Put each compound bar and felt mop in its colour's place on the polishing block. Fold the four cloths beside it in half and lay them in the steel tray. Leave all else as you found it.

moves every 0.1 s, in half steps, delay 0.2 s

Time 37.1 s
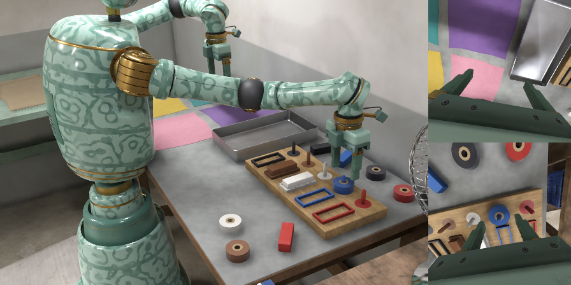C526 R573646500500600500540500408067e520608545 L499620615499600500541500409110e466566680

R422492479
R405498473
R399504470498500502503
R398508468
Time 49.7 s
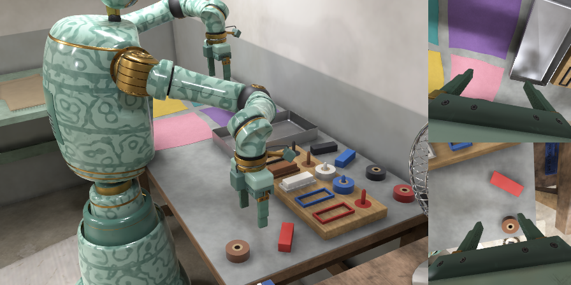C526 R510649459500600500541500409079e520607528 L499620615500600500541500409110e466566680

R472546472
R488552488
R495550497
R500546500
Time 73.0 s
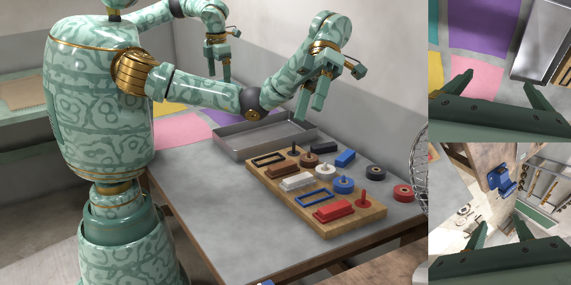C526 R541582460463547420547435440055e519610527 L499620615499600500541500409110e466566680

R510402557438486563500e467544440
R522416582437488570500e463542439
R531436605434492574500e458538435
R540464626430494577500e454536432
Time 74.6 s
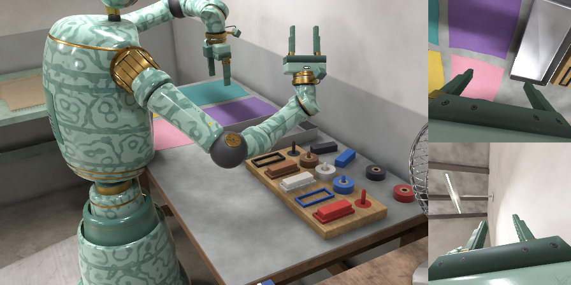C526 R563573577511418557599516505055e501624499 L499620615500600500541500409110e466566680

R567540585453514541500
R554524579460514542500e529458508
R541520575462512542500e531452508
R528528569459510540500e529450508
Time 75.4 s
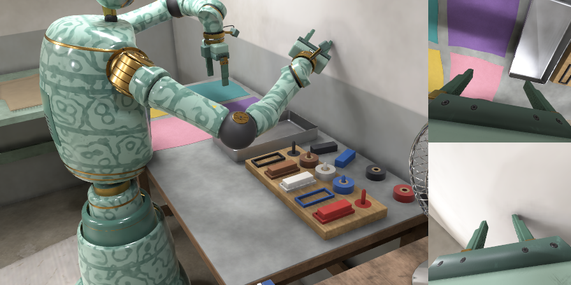C526 R579586601551476582578554468053e508612499 L497620614500600500541500409110e466566680

R512508512498498502500
hold
hold
hold
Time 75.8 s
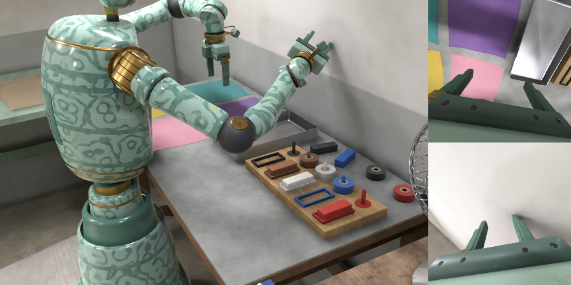C526 R578586601552475582578553467054e507614499 L498620614500600500541500409110e466566680

R505512509493498507500 L505502505
R501518506487500508500 L503502508500500500497
R494524499481500511500 L500502512
R485520494477500511500 L497500519500498500495
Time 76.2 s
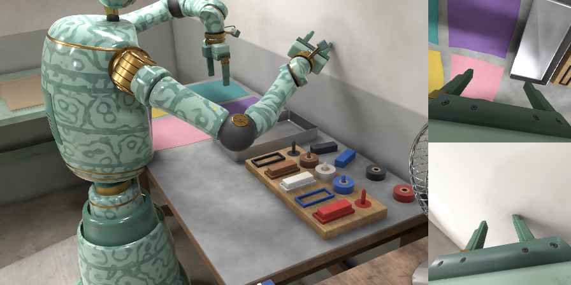C526 R578587601552480583577553464056e507613498 L498620615500600500541500409108e466566680

R478514485473502512500 L491500524
R476522477471502512500 L488500528500498500495
R480530471470504513500 L487502534500498500500
R483536468468504513500 L488504540500498500494
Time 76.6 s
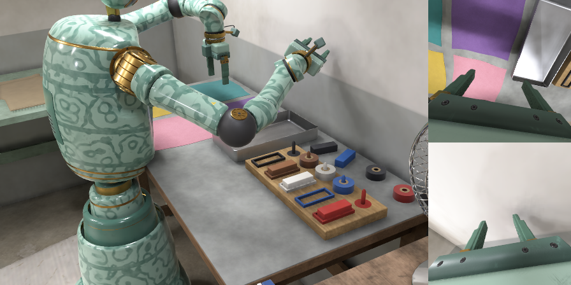C526 R575593597554503584571552452056e506605492 L497620620500600500542500409098e464566684

R483538464466506515500 L486504543500496500500
R484540462466506515500 L486502544500496500495
R483542480470502519500 L486502544
R480544503475500520500 L486502543500498502494
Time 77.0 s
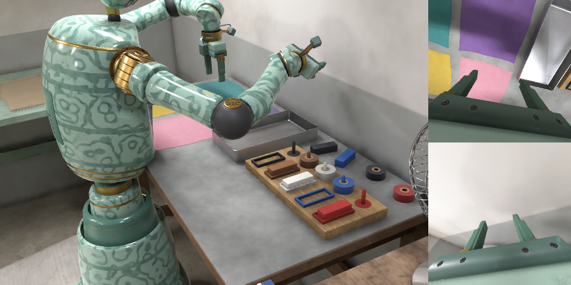C526 R571602590556528578564546438056e504597486 L494621629500600500544500410087e459567692

R480544515477498520500 L486504543500496502500
R480542515479496519500 L486504544500496500494
R477540511477496520500 L486502543
R475538510477496520500 L486502543502498500495
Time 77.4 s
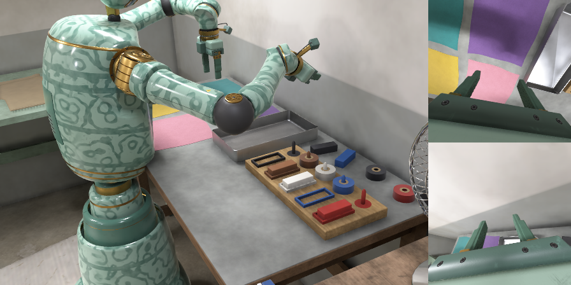C526 R568610592550545574559544432056e506596488 L492622637500600500546500411075e453567699

R475536506474496518500 L486502543
R474534502474494516500 L486502543500496500494
R471534498474494516500 L486502543
R471530496474494514500 L486502543500496500495
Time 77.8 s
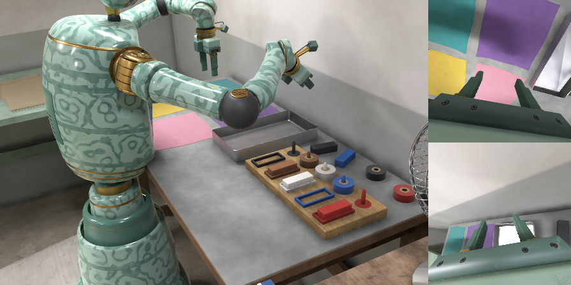C526 R563618594541564565556539427056e510595493 L490623646500600500547500412064e447567705

R471528492472494514500 L486502543
R472526488472494514500e513482518 L486502543500496500494
R472524486472492512500e513478520 L486504543
R473520482470492513500 L486504543500498502495
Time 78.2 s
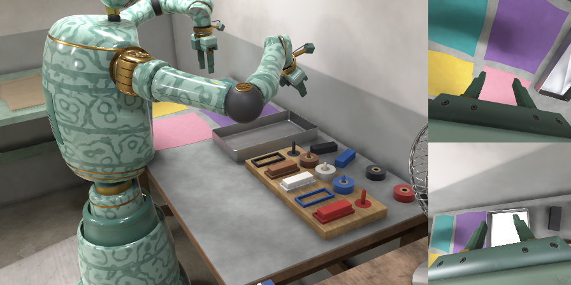C526 R557625592530581551556528422056e512592497 L487623656500600500550499413053e439568711

R474518478469492511500 L486504543500498502500
R474514476469492511500 L486502543500496500496
R476510473471492508500 L487502536
R478506473473492508500 L489500532502498500497
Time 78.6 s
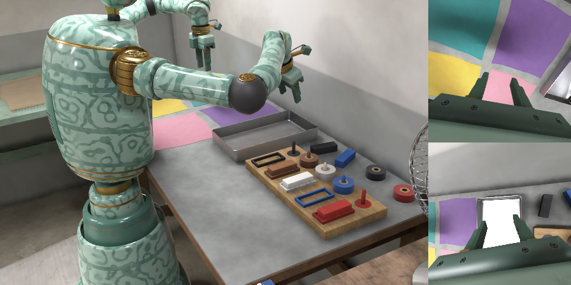C526 R551629587521592533559515421056e515588500 L484624665500600499551500414044e432569716

R482506472475494508500 L492500526502498500500
R484502474477494506500 L493500519
R487500480481494505500 L496500513
R489498483486496504500 L497500509
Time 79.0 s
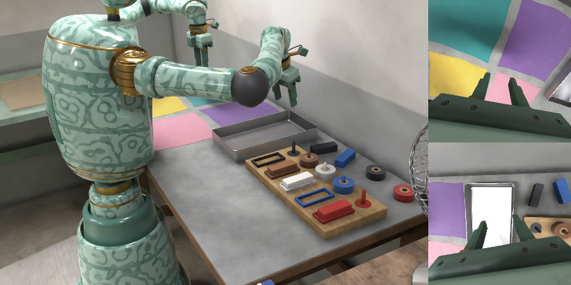C526 R548630582516597520562505422056e516585503 L483624670500600500552500415041e427569718

R495498491492498501500
hold
hold
hold
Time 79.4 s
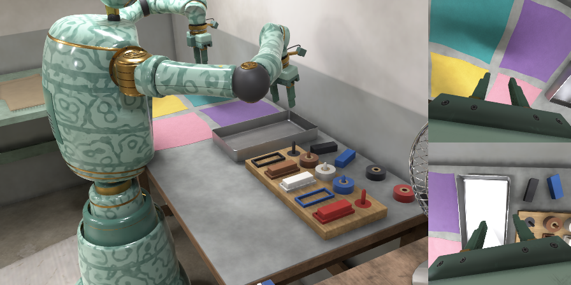C526 R547629580514598513564501423056e517584504 L483625671500600500552500415041e426569718

R500500498
hold
B500494500
B500483500
B500470500
B500460500
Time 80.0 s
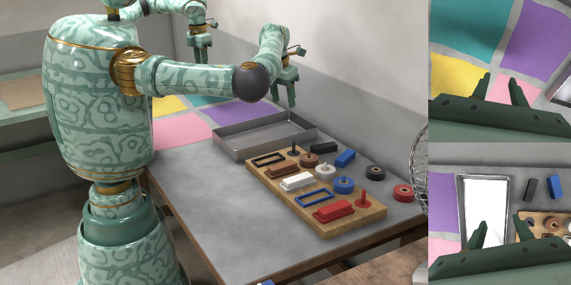C526 R548629579515598513564501423056e518584501 L483625669500600500552500415041e427569716

B500451500
B500446500
B500443500
B500442499
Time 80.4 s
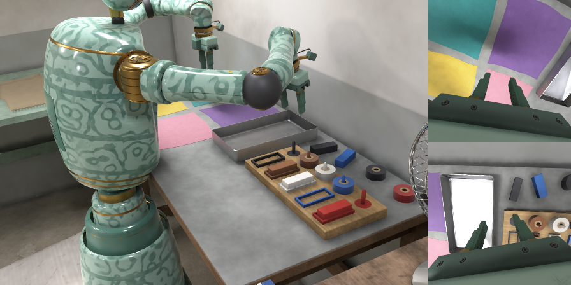C526 R556630560515598513564501423056e525584484 L491625651500600500552500415041e435569698

B500445499
B500451500
B500460500
B500470500
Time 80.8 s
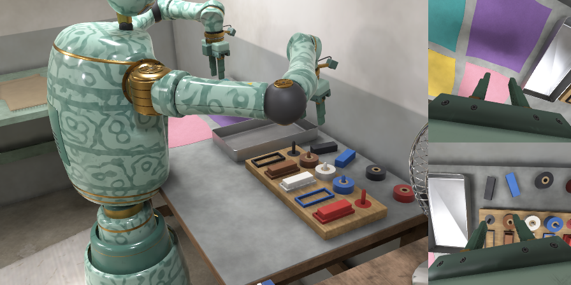C526 R565630539514598513563501423056e534584463 L501624630500600500552501415041e444569677

B500482500
hold
hold
hold
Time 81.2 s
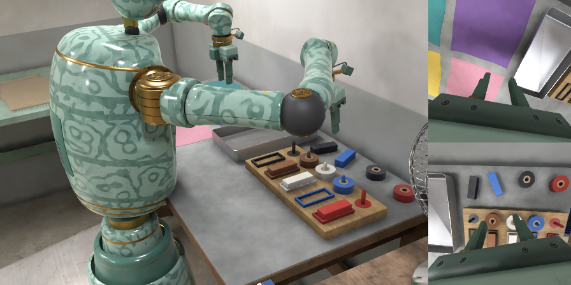C526 R568630531514598513564501423056e538584455 L504624622500600501552501415041e448569669

hold
hold
R507504503500498500500
R516512512502496498500
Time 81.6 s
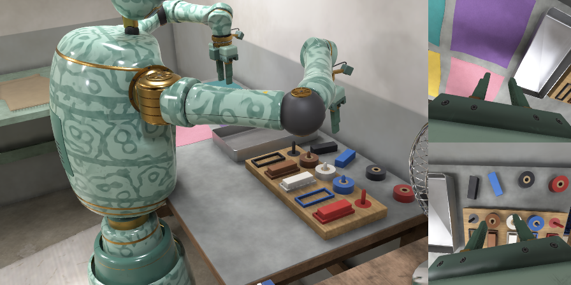C526 R568630531514598513564501423056e538584455 L504624622500600500552500415041e448569669

R534524521503494495500
R549534527503490493500
R553544532503488493500
R549550533503490495500
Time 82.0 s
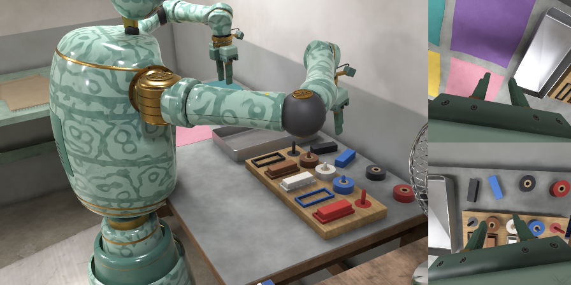C526 R573633534516598515566501425056e539587459 L504624622500600500552500415041e448569669

R541554530503492495500
R532552526503494495500
R523550521502496498500
R519544517
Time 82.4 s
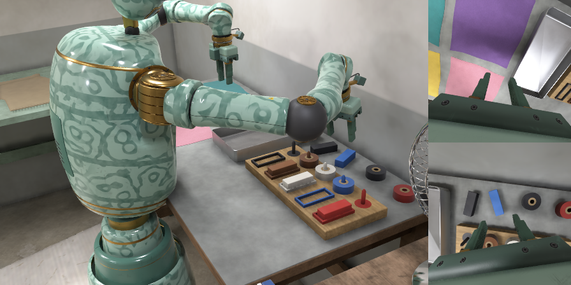C526 R583644541517597518571500430056e541594466 L504625622500600500552500415041e448569669

R512534512
R507520507500498498500
R503508504
hold
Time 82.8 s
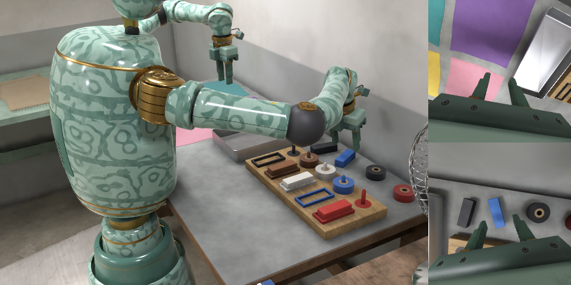C526 R587652544518597518572500431056e541598470 L504625622500600500552500415041e448569669

hold
hold
R498502500500500500497
R501508504500498500495
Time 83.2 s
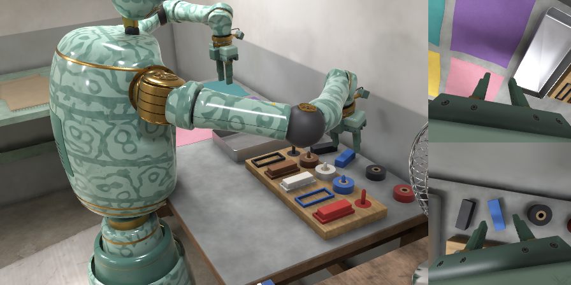C526 R587653545518597518573500431055e541598470 L504625622500600500552500415041e448569669

R501518508500496500500
R502526512502496500500
R502530514502496500500
R502530512500496500500
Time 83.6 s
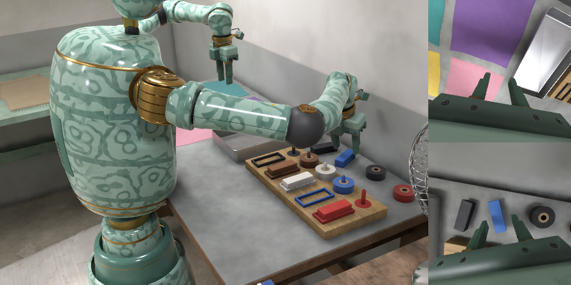C526 R587657546517597519574500433051e541600472 L504625622500600500552500415041e448569669

R501528506
R502526502
R500518502
R500512502
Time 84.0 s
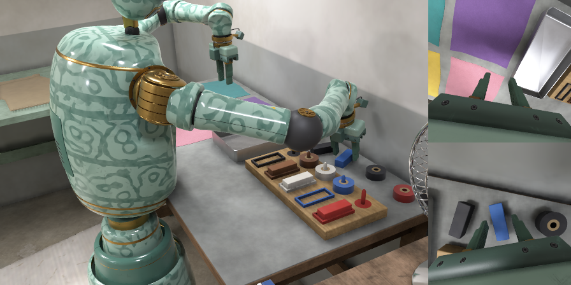C526 R588663548517597519575500434051e541603475 L504625622500600500552500415041e448569669

hold
hold
hold
R500498498500500500460
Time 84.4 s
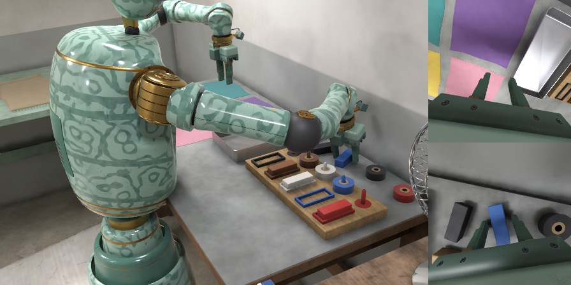C526 R588664548517597519575500434051e541604475 L504625622500600500552500415041e448569669

R500498498500500500460
R500498500500500500460
hold
R498498500
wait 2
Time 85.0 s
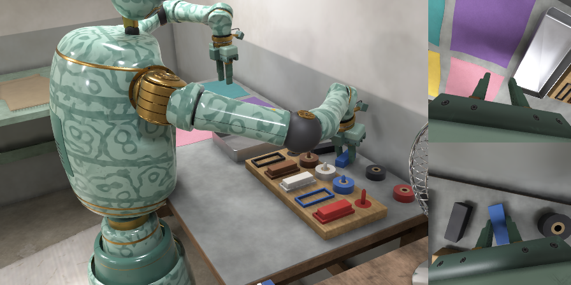C526 R588664548517597519575500434027e541604475 L504625622500600500552500415041e448569669

hold
R500492500
R500484498
R498470498500502500500
R498460498
R498452498500502500500
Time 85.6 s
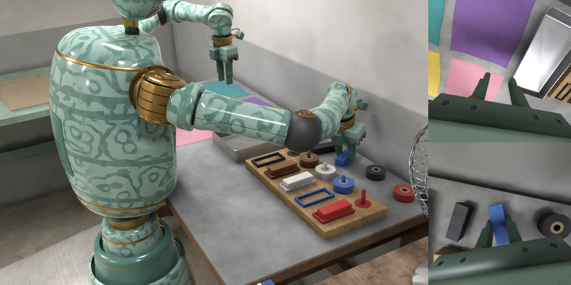C526 R588662548517597519575500434027e541603474 L504625622500600500552500415041e448569669

R498448498
R498448498500502500500
R498448498
R495448495500504500500
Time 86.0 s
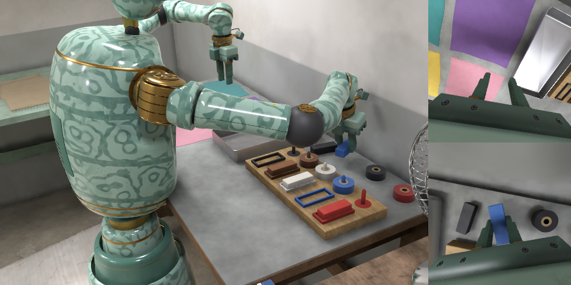C526 R588653548517597519574500433027e542598473 L504625622500600500552500415041e448569669

R492448487500504500500
R479460469500508500500
R468474448500512500500
R462488435500514500500
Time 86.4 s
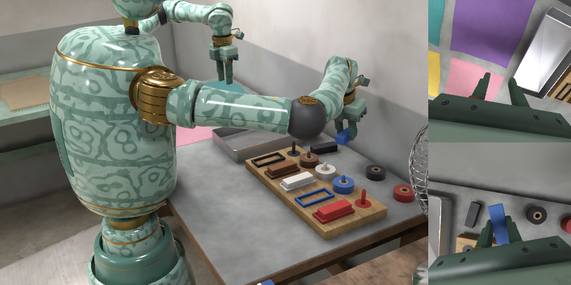C526 R586642545518597518572500430027e542593469 L504625623500600500552500415041e448569669

R457494432500514502500
R455500430500514502500
R457500428500514502500
R457500428500514500500
